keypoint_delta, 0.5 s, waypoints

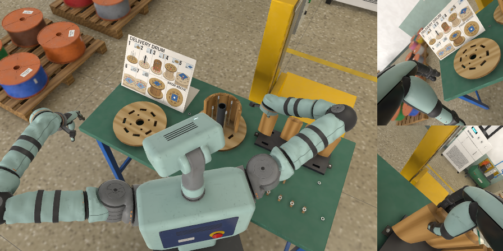R 361 1099 832, 0 100 0, 57 0 82, 15, tips 13 26 104, 17 53 105, 3 54 105. L -444 943 650, 0 100 0, -16 0 -99, 81, tips 13 10 103, 18 -89 104, 3 -90 105. Base. Camera 1289, -1 82 57, 100 1 0

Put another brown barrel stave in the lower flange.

R307500445502500519497500481t501518493i500487496m500494498 L498501500 B500500500
